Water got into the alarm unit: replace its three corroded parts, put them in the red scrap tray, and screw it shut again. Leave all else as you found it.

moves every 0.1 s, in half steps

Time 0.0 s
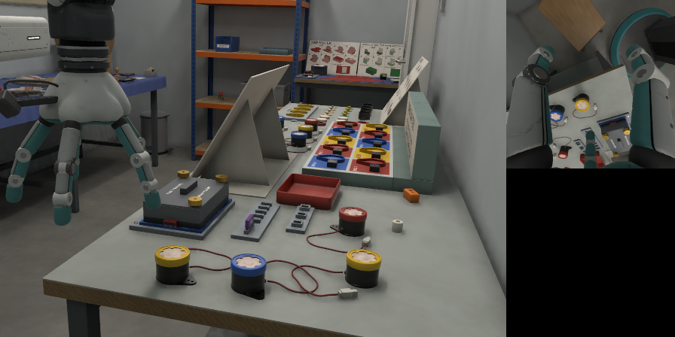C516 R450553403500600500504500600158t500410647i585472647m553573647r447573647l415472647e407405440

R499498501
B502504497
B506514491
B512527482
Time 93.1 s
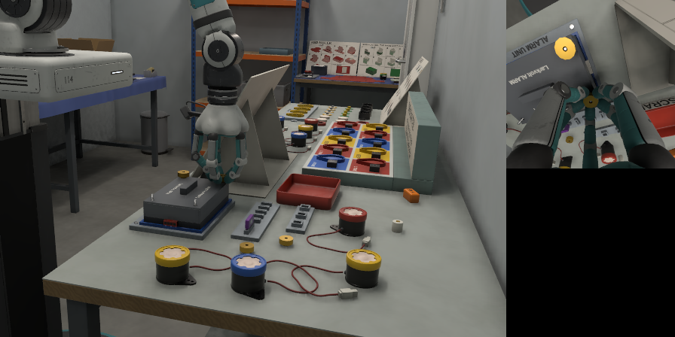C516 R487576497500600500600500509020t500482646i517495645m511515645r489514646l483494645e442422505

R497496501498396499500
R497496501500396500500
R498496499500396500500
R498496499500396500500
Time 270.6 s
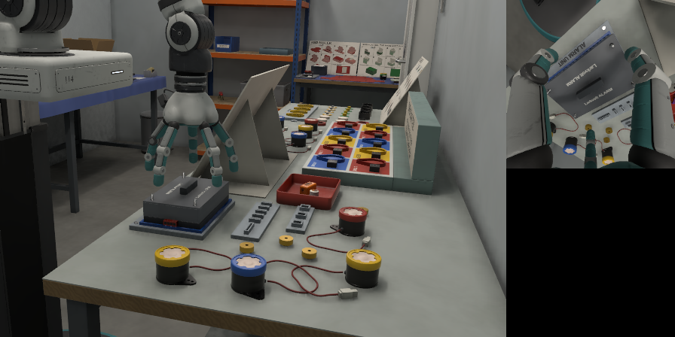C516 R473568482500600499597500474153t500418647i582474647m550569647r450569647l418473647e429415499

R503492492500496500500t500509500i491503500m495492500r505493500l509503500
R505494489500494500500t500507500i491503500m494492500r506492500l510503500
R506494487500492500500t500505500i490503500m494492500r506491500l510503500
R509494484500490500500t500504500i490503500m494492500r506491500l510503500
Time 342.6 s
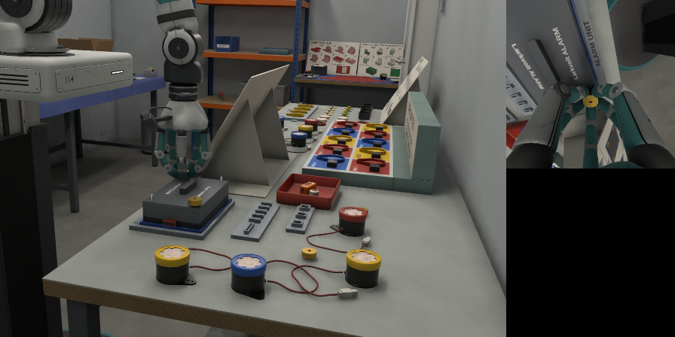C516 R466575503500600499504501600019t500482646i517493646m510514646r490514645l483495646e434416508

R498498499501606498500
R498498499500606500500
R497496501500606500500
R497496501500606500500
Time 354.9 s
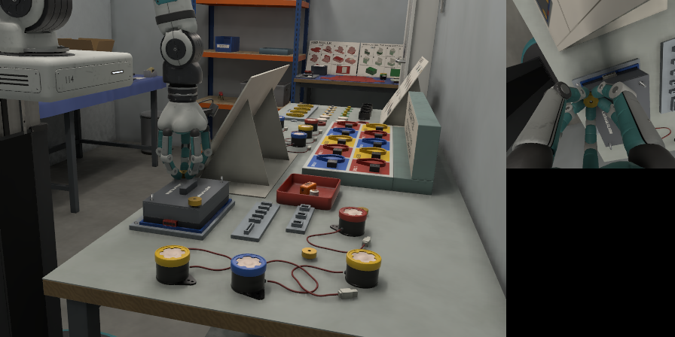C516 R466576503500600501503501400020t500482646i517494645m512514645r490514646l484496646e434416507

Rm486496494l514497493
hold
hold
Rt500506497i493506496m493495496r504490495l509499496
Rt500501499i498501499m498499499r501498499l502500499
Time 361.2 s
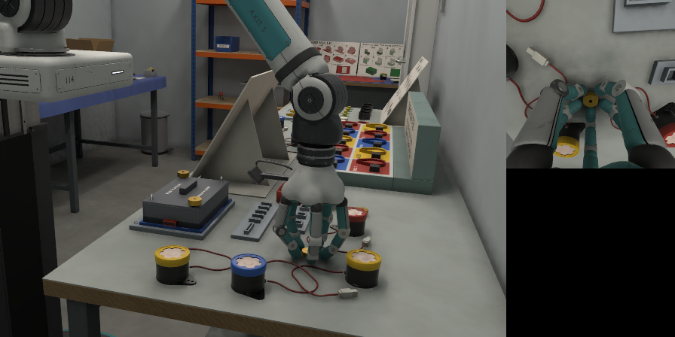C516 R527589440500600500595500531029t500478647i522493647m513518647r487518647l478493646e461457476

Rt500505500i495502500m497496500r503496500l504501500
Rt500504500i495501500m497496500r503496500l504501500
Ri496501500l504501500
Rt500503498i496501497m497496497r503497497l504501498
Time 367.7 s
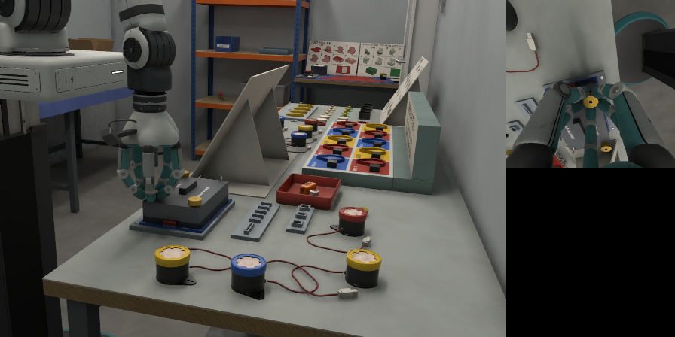C516 R457575467500600500499500600019t500482646i517494646m511514645r490514646l483494645e427417488

R497500501501610498500
R497500501500610500500
R497500501500608500500
R497500501500608500500
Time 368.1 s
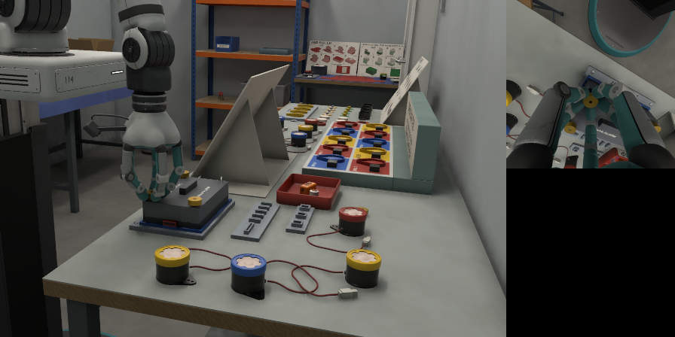C516 R457575467500600500571500570019t500483646i517494645m511514645r490514646l483494645e427417488

R497500501500608500500
R497500501500608500500
R497500501501608498500
R497500501501608498500
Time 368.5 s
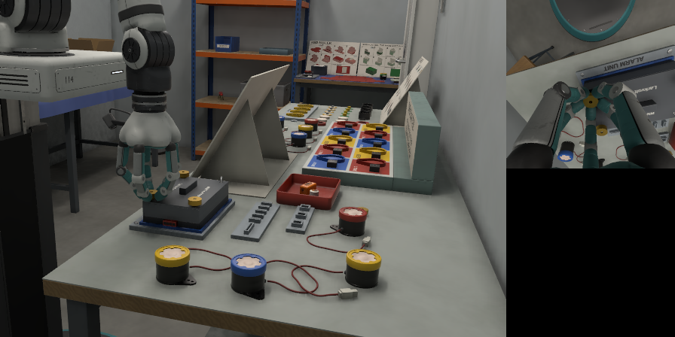C516 R457575467500600500600500499019t500483645i517494645m511514645r490514646l483494645e427417488

R497500501500608500500
R499500502500608500500i489506494r506489494
R500500500500610500500
R498500499501610498500
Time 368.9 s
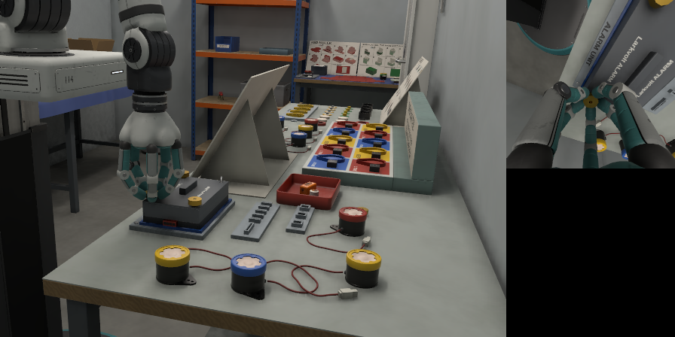C516 R457575467500600500569500427019t500483645i517494645m511514645r490514646l483494645e428417488

R498500499501608498500
R498500499500608500500
R500500500500608500500
R499500502498608499500
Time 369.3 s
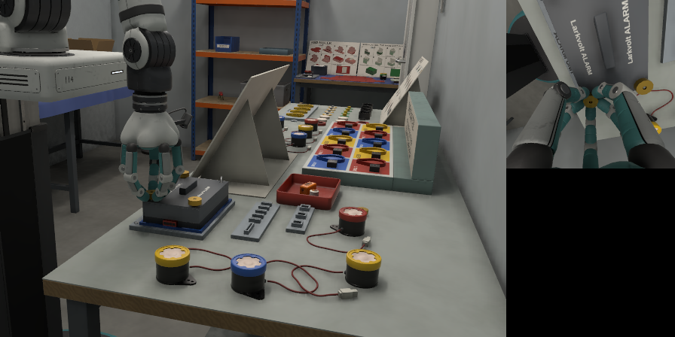C516 R457575467500600500496500400019t500483645i517494645m511514645r490514646l483494645e428417488

R498500499499608497500
R498500499501608498500
R498500499500608500500
R498500499500608500500
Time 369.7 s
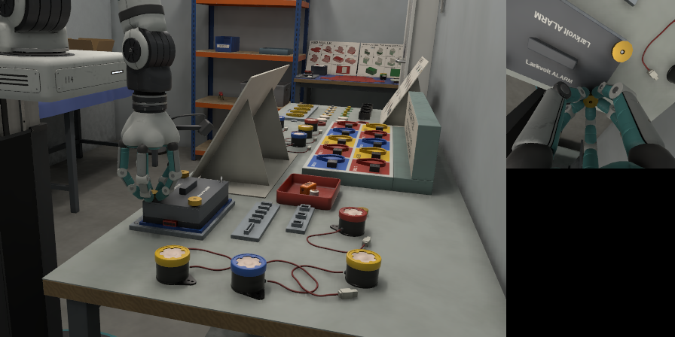C516 R457575467500600500426499432019t500483645i517494646m511514645r490514646l483494645e428417488

R498500499500608500500
R498500499501610498500
R497500501498610499500
R497500501498606499500t500509496i490506495m493489494r505490494l509502496
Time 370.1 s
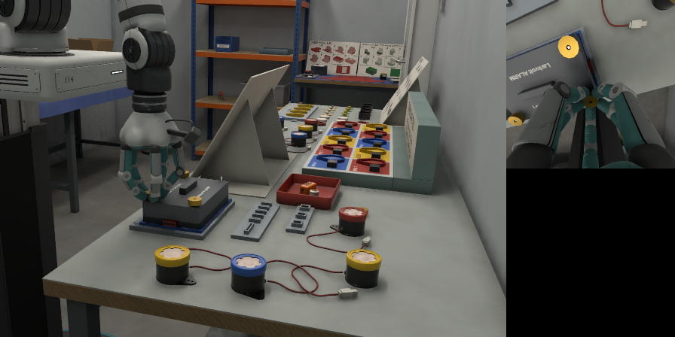C516 R457575467500600499400500506019t500483645i517494646m511514645r490514646l483494645e427417488

R497500501500578500500t500504498i496503498m497495498r502495498l504501498
R498500499500540500500t500500499i499500500m500500499r500501500l500501500
R498500499500514500500t500500499i500500499m500501500r500501500l499500500
Rt500499500i501500500m501501500r500501500
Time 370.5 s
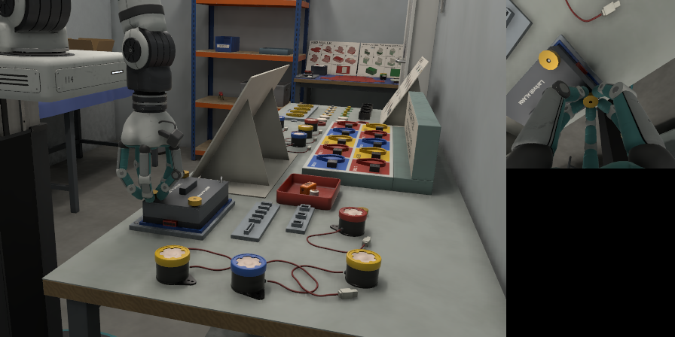C516 R457575467500600499406500533022t500481646i518493646m511516646r489516646l481494646e427417488

Rr499500500l499499500
Rt500498500i502500500m501501500r499501500l499499500
R497500501500498500500
R497500501500468500500
R499498502500424500500r499501500
R500498500500398500500t500499500i502500500m501501500r499502500l499500500
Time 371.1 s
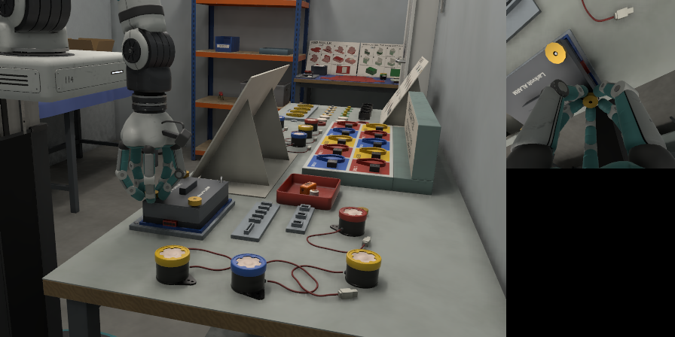C516 R457575467500600499400500508026t500479646i520493646m512517646r488517646l480493646e428417488

R498498499500392500500t500498500r499502500l498500500
R498498499500390500500t500498501i502499501m501502501l498500501
R497498501500390500500
R497498501500390500500
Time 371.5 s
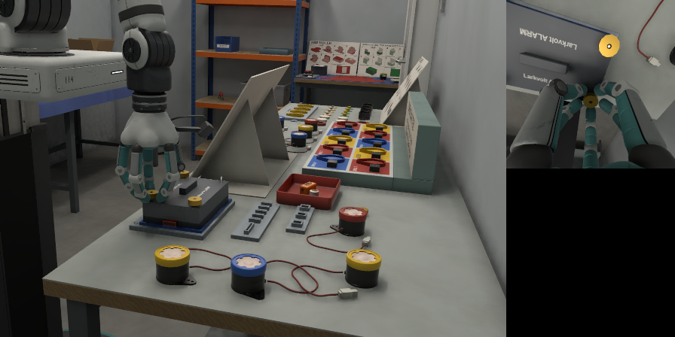C516 R457575467500600499425500434030t500477646i522493647m513518646r487519646l478493646e427417488

R497498501500390500500r499500500l499500500
R498500499500392500500
R498500499500392500500
R498498499500390500500
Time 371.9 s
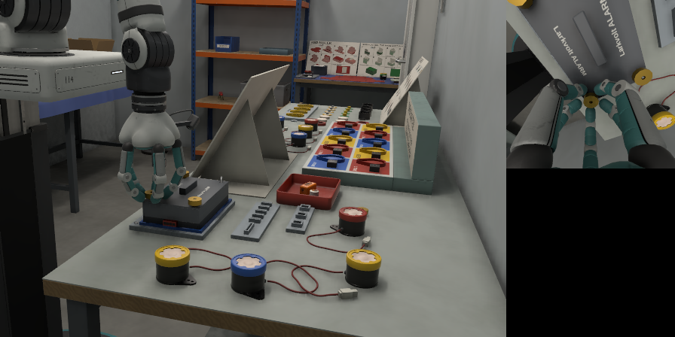C516 R457575467500600500496500400030t500477647i522493647m513519647r486518646l478493646e427417488

R499498502499390502500
R499498502499390502500
R497498501500390500500
R498498499500392500500
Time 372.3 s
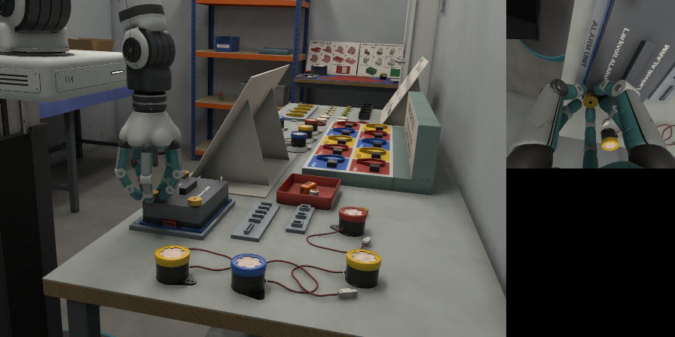C516 R457575467500600499569499428030t500477647i522493647m513519647r486518646l478493646e427417488

R498500499500392500500
R497500501500390500500
R497498501500390500500
R497498501499390502500
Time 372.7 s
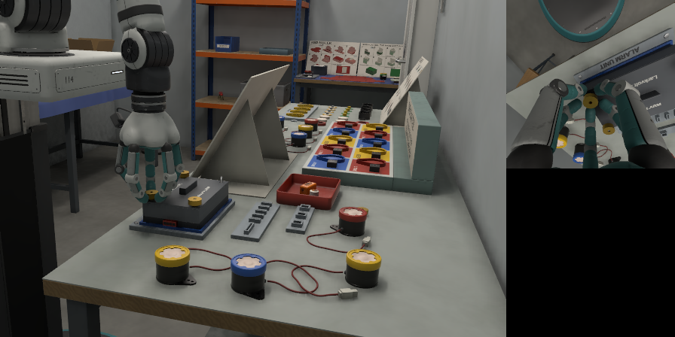C516 R456575467501600500600499500030t500477647i522493647m513519647r486518646l478493646e427417488

R498498499499390502500
R500498500500392500500
R500498500500392500500
R497498501500390500500
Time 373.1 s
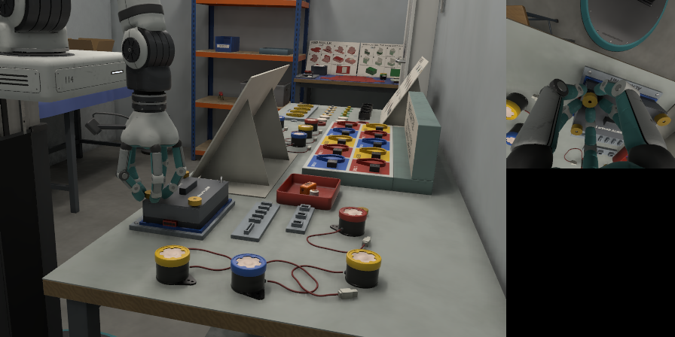C516 R457575467500600500570500572030t500477647i522493647m513519647r486518646l478493646e427417488

R497498501500390500500
R497500501500390500500
R498500499500390500500t500503500i496501500m498497500r502498500l503501500
R498498499500392500500t500505500i495502500m497496500r503497500l504501500
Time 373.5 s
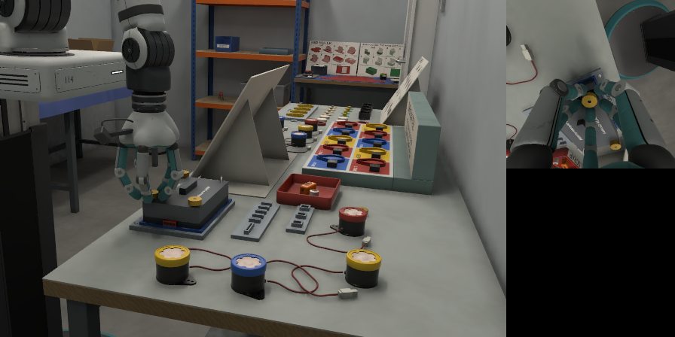C516 R456575467500600500496500600029t500477647i522493647m513518647r486518646l478493646e427417488

R497498501498414499500t500505500i495502500m497496500r503497500l505501500
R497498501498458499500t500504500i496502500m498497500r503496500l505501500
R499498502500512500500t500503498i495502497m498496497r502497498l504501498
R499500502500564500500t500507495i491503494m495492494r505493495l509503494
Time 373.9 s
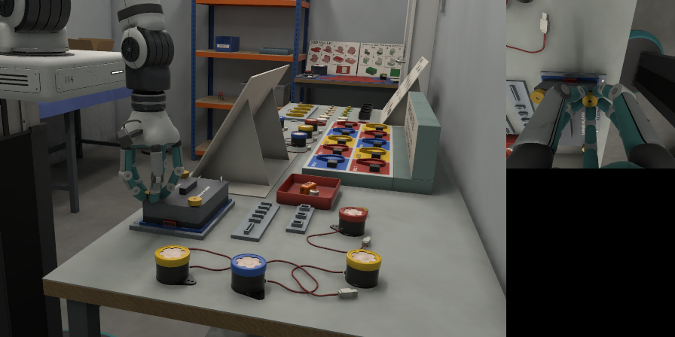C516 R456575467500600500464500593022t500480647i517495647m511515647r489515647l481494647e427417488

R499500502500596500500t500508495i490503493m494492494r505492494l510503493
R497498501500606500500t500508496i489504494m493492495r505491495l511503494
R498498499501608498500t500509495i488504493m492491494r506490494l513503493
R498498499501608498500
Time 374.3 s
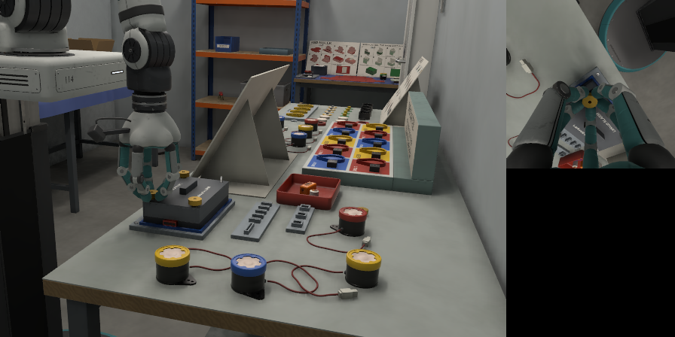C516 R456575467500600500536500593020t500482646i516494645m511513645r490515645l482495646e427417488

R498496499500608500500m491491493r507490493
R497496501500608500500
R497498501500608500500
R497498501500608500500
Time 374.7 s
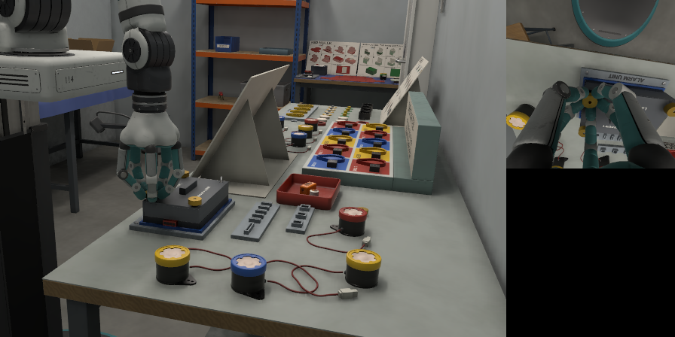C516 R457575467500600499592500540019t500482645i516495645m510514645r490515645l482495646e428417488

R497498501501608498500i489504494l514502493
R497496501501608498500
R496496499500610500500
R497498501500610500500
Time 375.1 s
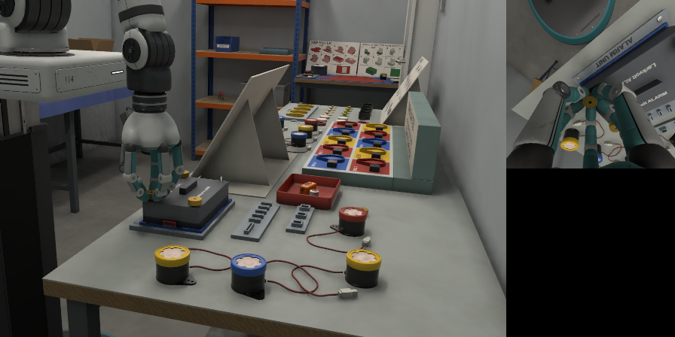C516 R457575467500600499592500462020t500482645i516495645m510514645r490515645l482495645e428417488

R497498501500608500500
R494498501501608498500
R494498501501608498500
R496498502500608500500t500508496r506489493l514501493
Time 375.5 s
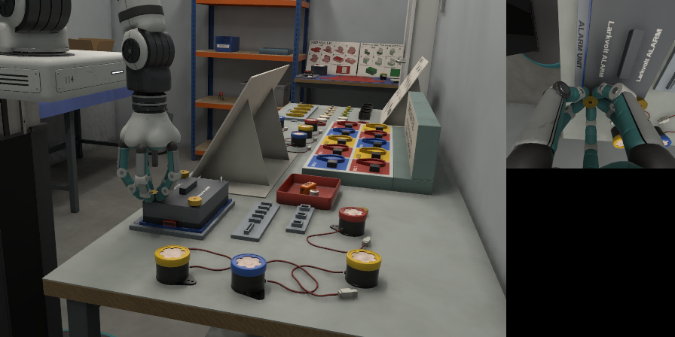C516 R457575467501600499538499407020t500482645i516495646m510514646r490515645l482495645e427417488

R496498502500608500500
R496498502500608500500
R496498502501608498500
R496498502501608498500
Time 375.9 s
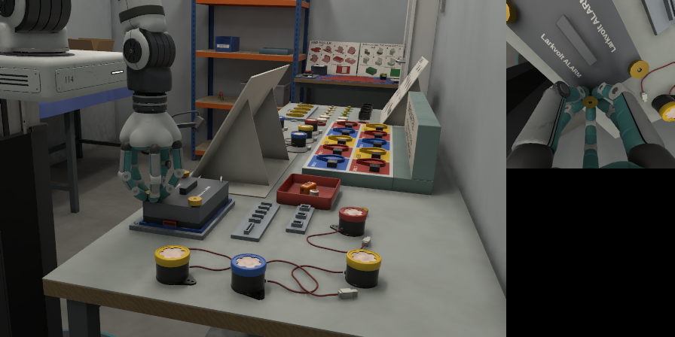C516 R457576467500600499460499408020t500482645i516495646m510514645r490515645l483495645e428417488

R496498502500608500500
R496498502502608501500
R496498502501608498500
R496498502501610498500
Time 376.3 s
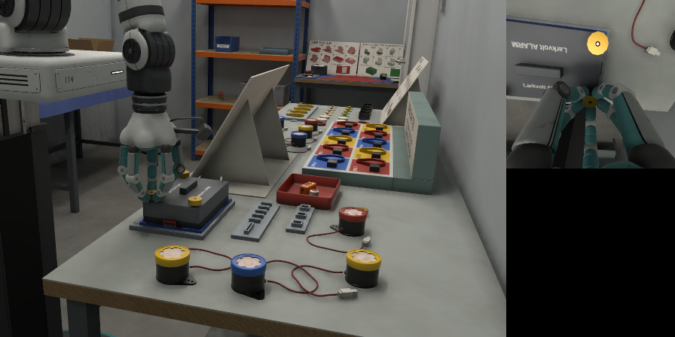C516 R457576467500600500407500464020t500482646i516495646m510514645r490514645l483495645e428417488

R496498502500610500500
R496498502500598500500t500506497i491503495m493494495r504493496l509501495
R499498502500562500500t500502499i498501499m498498499r501498499l503501499
R499498502500528500500t500499500i501500500m500501500r500501500l499500500
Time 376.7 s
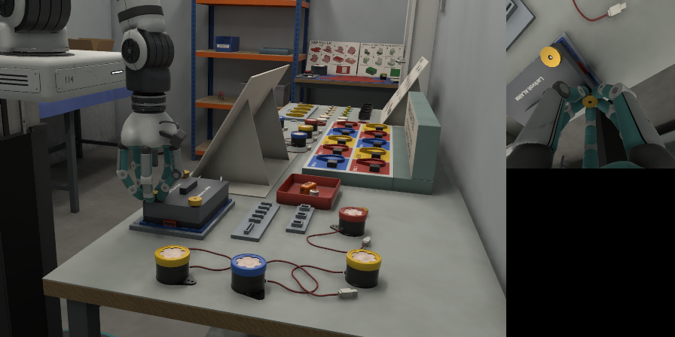C516 R456576467500600499404500529020t500481646i517494646m510514645r490515645l482494646e428417488

Rm501501500
Rt500499500r499500500
R497498501i501500500m500501500r499501500l499499500
Rt500499500m500501500r499501500
R497498501500490500500
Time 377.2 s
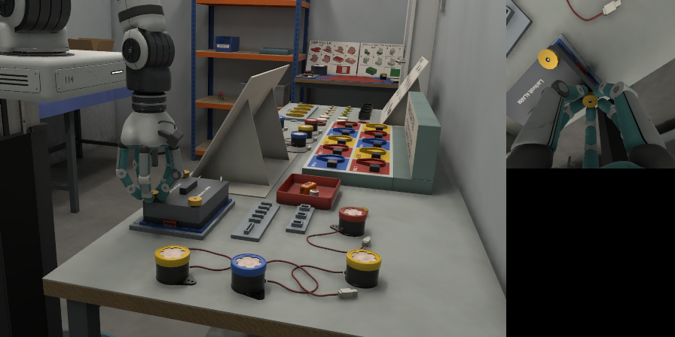C516 R456575467500600499405500532024t500479646i519494646m512516646r489516645l480494646e427417488

R497498501500452500500
R498498499500412500500
R498498499500394500500
R500500500500390500500r500499500
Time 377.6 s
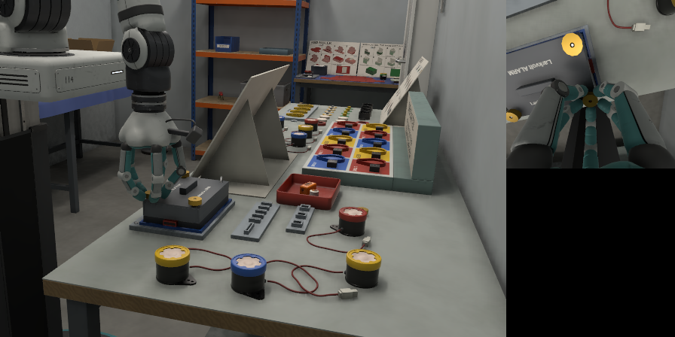C516 R456575467500600499402500480025t500479646i520494646m512516646r488517645l480494646e427417488

R499500502500390500500
R497498501500392500500
R497498501500392500500
R498498499500390500500i500500499
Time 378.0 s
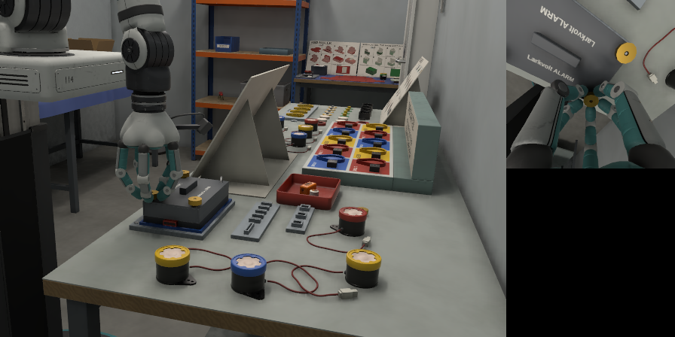C516 R456575467500600500446500416025t500479646i520494646m512517646r488516645l480494646e427417488

R498498499499390502500
R497498501499390502500
R499498502500390500500
R499498502500392500500
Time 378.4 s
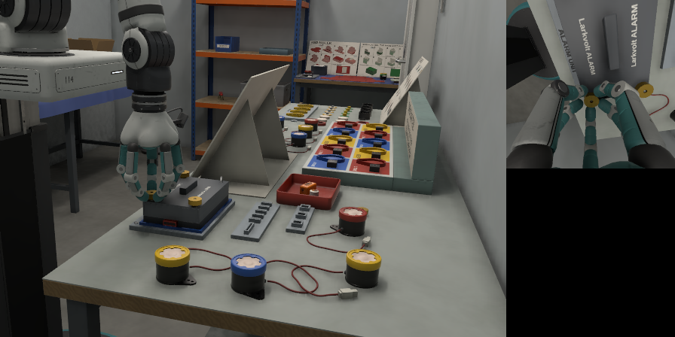C516 R456575467500600499524499403025t500479646i520494646m512517646r488516645l480494646e427417488

R498498499500392500500
R498500499500390500500m500499499
R498500499500390500500r501500499
R497498501499390502500
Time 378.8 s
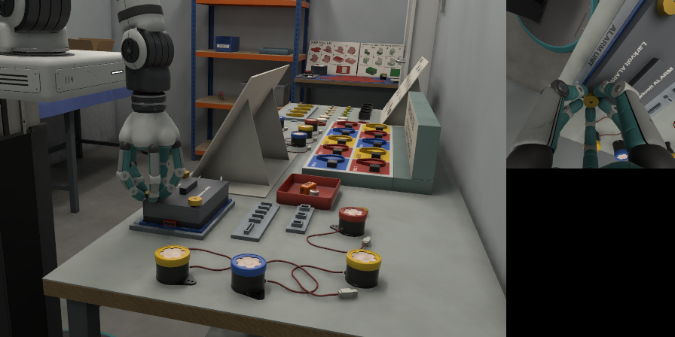C516 R456575467501600500587499450025t500479646i520494646m512517645r488516645l480494646e427417488

R497498501499390502500
R499498502500392500500
R499498502500392500500r501500500
R497498501500390500500
